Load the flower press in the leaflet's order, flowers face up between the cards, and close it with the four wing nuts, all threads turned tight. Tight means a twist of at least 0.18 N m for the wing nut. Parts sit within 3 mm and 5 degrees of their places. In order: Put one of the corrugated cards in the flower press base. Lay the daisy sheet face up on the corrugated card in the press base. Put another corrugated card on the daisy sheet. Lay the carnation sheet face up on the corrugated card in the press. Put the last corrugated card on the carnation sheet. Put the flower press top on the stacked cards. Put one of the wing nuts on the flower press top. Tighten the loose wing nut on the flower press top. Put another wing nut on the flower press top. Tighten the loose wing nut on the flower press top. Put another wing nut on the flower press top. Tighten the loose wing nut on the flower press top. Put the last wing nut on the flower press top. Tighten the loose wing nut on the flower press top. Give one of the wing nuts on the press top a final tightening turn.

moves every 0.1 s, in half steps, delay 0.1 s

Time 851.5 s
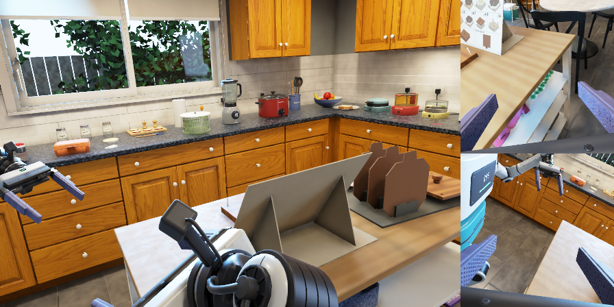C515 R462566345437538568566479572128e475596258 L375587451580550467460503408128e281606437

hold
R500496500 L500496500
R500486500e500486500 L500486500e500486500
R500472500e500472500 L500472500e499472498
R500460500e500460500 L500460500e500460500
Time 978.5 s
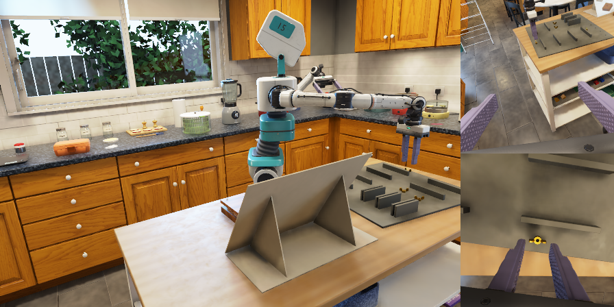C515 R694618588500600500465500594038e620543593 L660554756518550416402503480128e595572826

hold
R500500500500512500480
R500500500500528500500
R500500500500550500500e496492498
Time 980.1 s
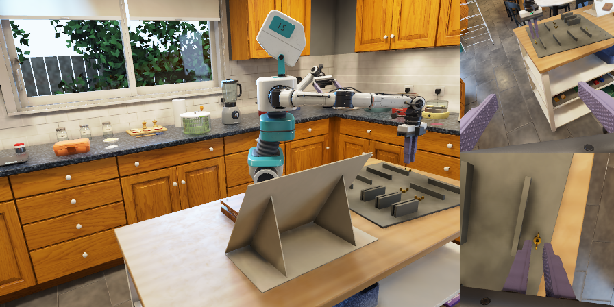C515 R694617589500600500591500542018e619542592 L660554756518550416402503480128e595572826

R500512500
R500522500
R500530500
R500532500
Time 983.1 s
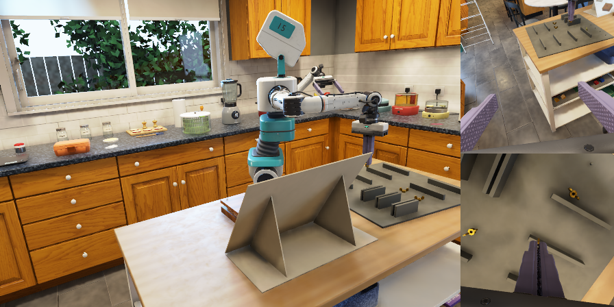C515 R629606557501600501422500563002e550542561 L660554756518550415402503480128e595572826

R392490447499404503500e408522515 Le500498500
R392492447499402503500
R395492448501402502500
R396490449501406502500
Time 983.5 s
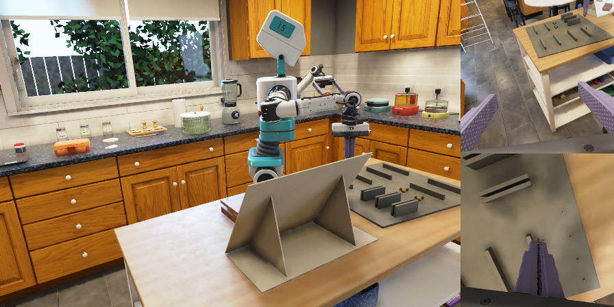C515 R605604546500600500400500494002e531547566 L660554756518550416402503480128e595572826

R405490453498414501500e437514527
R430494466498436501500e459514521
R457496480498460501500e475500513
R482498490500480500500e487488506
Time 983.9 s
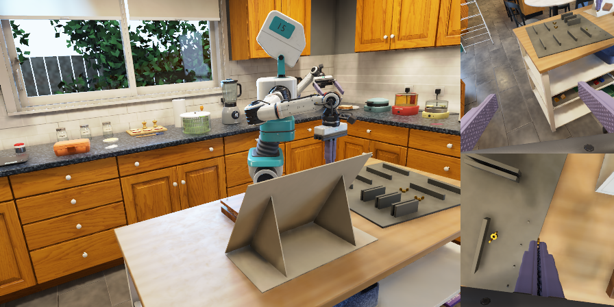C515 R587602537500600500418500443002e520548571 L660554756518550416402503480128e595571826

Re500498500
hold
hold
R500500500 B499500499
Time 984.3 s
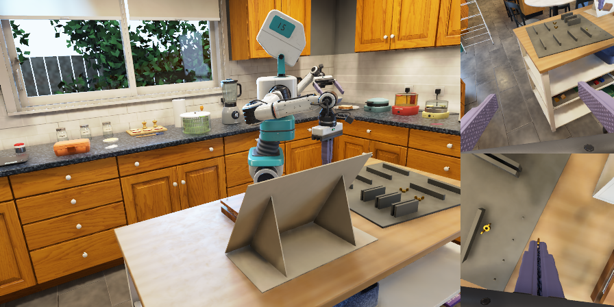C515 R585602536500600500421500438002e520548571 L660554756518550416402503480128e594571826

B494500490
B486500473
B477501456
R494500499 L496498498 B470502445
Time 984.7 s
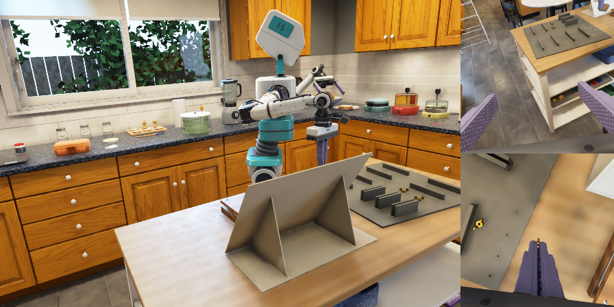C515 R572602535499600500418500443002e505548574 L660554751514550415401503486128e598572823

L499498498 B467502441
R498498501 B470501445
B477501456
B486501473
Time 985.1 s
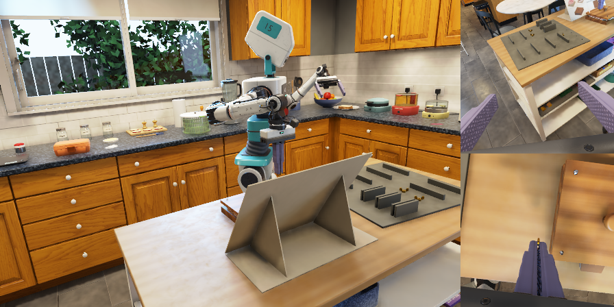C515 R534602536501600500410501456002e478548584 L653554735500550414400503501128e604571818

R504500500 L504502502
R507500500 L502502503
R504502500
hold
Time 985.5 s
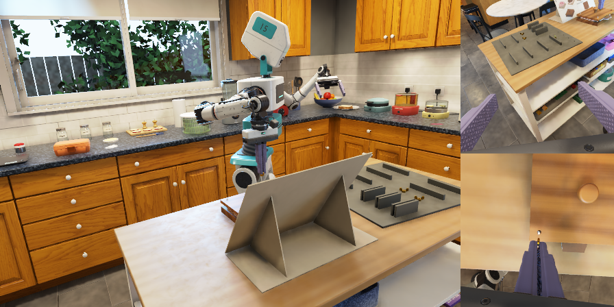C515 R523602538500600500408501460002e469548588 L652554732497550414400503506128e606571816

hold
hold
hold
R501510497
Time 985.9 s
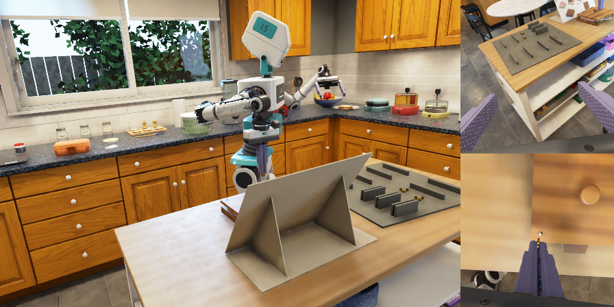C515 R524602538500600500408500460002e469548588 L652554732496550414400503506128e606572816

R499522494
R496536490500498500500
R498546489
R499540494498500501500
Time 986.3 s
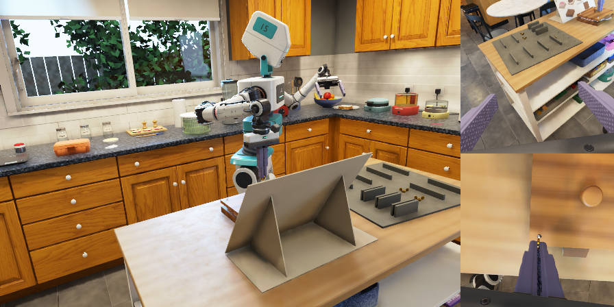C515 R523608536500600501409500459002e469548588 L652554732496550414400503506128e606572816

R501528497
R500518500
R500512500
R500508500
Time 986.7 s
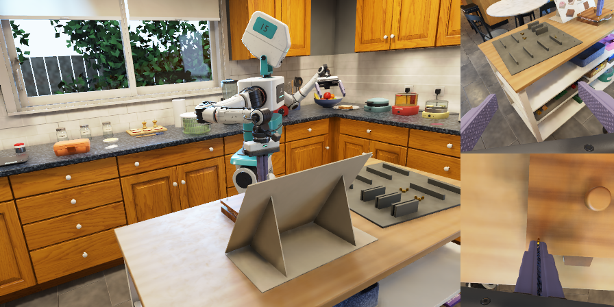C515 R523614536500600500409500459002e469548588 L652554732496550414400503506128e606572816

R500506500500508500500
R500502500500548500500e502506499
R500502500500592500500
R500502500500614500500e502506499
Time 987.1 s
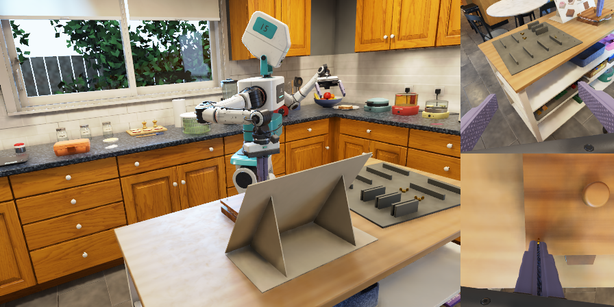C515 R523614536500600500403500474002e469548588 L652554732496550414400503506128e606572816

R500502500500618500500
R500502500500618500500e499510503
R500502500500618500500
R500502500500616500500
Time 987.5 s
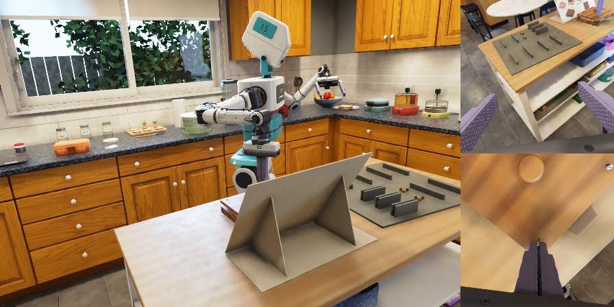C515 R523614536500600500425500566002e469550588 L652554732496550414400503506128e606571816

R500502500500616500500e500504500
R500502500500618500500
R500502500500618500500e502506499
R500502500500616500500
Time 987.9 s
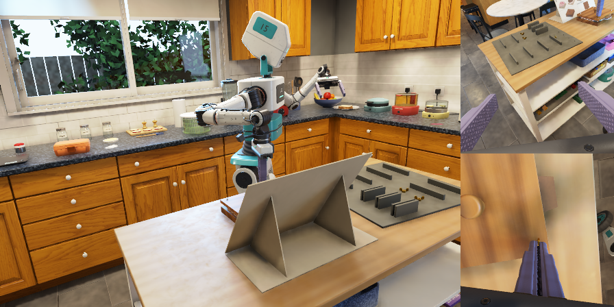C515 R523614536500600500493500600002e469550588 L652554732496550414400503506128e606572816

R500502500500616500500e499510503
R500502500500616500500
R500502500501618497500
R500502500501618497500e502506499
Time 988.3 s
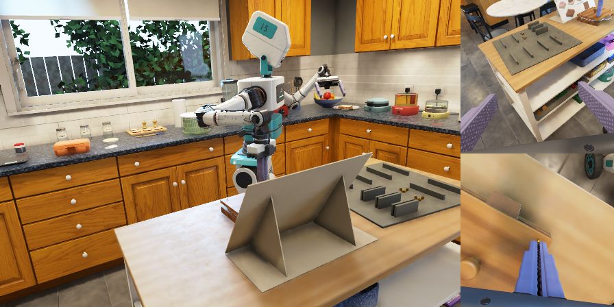C515 R523614536500600500580500560002e469551588 L652554732496550414400503506128e606571816

R500502500500616500500
R500502500500616500500e499510503
R500502500500618500500
R500502500500618500500e499510503
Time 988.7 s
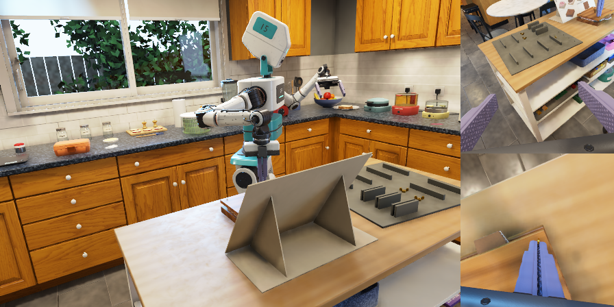C515 R523615536500600500597500475002e470553588 L652554732496550414400503506128e606571816

R500500500499616498500
R500500500499616498500
R500500500500618500500e501510502
R500500500500618500500
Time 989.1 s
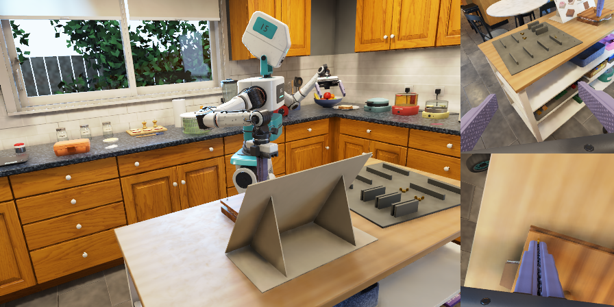C515 R523615536500600499542500409002e470555588 L652554732496550414400503506128e606571816

R500500500500608500500
R500500500500566500500
R500500500500524500500
hold
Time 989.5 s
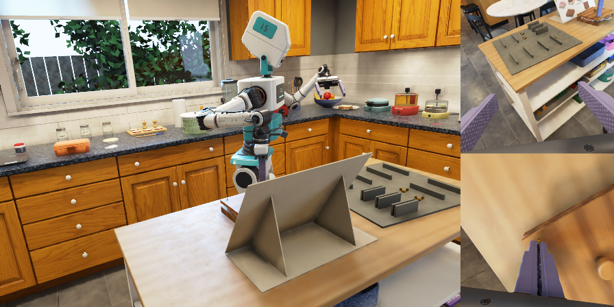C515 R523615536500600500482500402002e470555588 L652554732496550414400503506128e606571816

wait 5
R502500499
hold
hold
R502500499500500500538
hold
hold
hold
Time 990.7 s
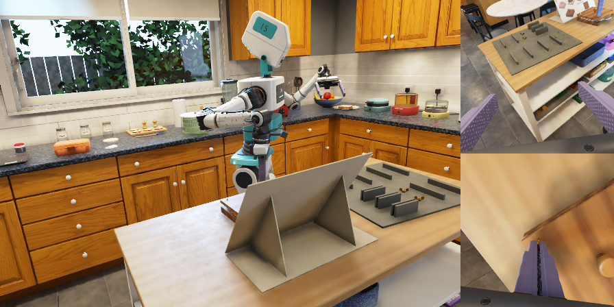C515 R523615536500600500479500402002e470555588 L652554732496550414400503506128e606571816

hold
hold
R498500501
hold
R500500500500474500500e498508504
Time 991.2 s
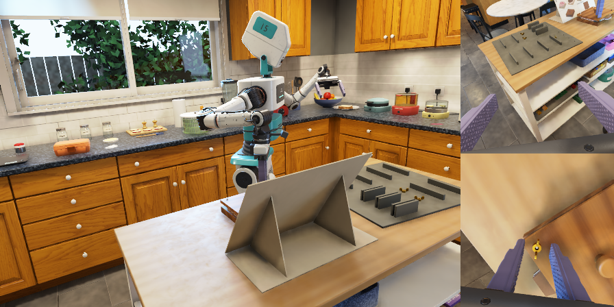C515 R523615536500600500480500402040e470555588 L652554732496550414400503506128e606571816

R500500500500426500500
R500500500500394500500
R500500500500384500500e497494502
R500500500500384500500
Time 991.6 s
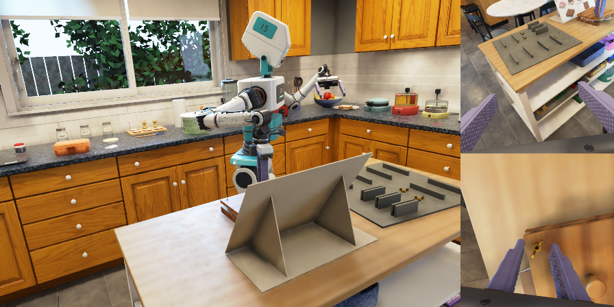C515 R523615536500600500537500407040e470554588 L652554732496550414400503506128e606571816

R502500499500384500500e498498501
R502498499500382500500
R500498500500382500500
R498500501500384500500e498496501
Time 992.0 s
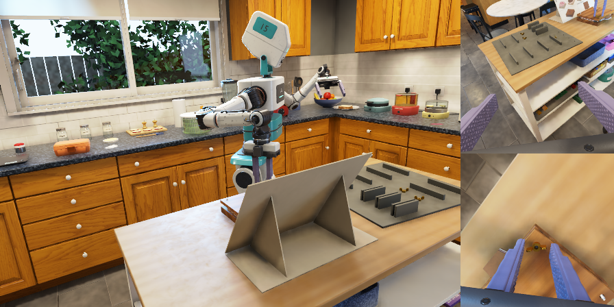C515 R524614536500600500592499460040e470553588 L652554732496550414400503506128e606572816

R500500500500384500500
R500500500500384500500e502494496
R500500500498384501500
R500500500498384501500e498496501
